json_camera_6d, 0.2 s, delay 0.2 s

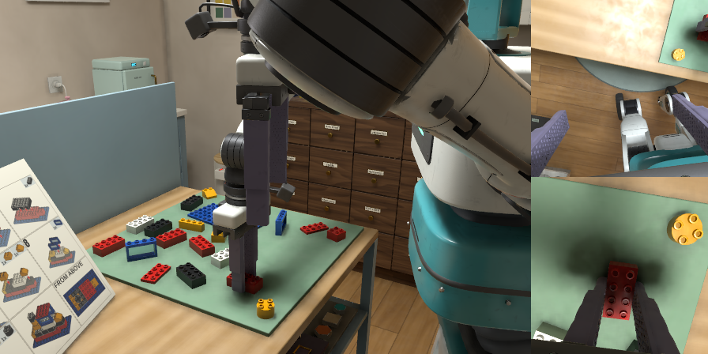R -41 199 925, 0 95 33, -49 28 -82, 31. L 4 18 587, 0 94 33, 18 -32 93, 128. Base. Camera 1354, 0 -94 -33
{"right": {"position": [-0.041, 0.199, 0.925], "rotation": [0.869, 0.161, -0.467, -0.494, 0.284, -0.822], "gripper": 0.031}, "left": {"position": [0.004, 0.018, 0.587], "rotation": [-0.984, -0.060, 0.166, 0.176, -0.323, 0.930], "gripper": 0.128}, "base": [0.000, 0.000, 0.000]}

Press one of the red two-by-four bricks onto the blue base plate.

{"right": {"position": [-0.048, 0.157, 0.953], "rotation": [0.851, 0.172, -0.496, -0.525, 0.278, -0.805], "gripper": 0.021}, "left": {"position": [0.004, 0.018, 0.587], "rotation": [-0.984, -0.060, 0.166, 0.176, -0.323, 0.930], "gripper": 0.128}, "base": [0.000, 0.000, 0.000]}
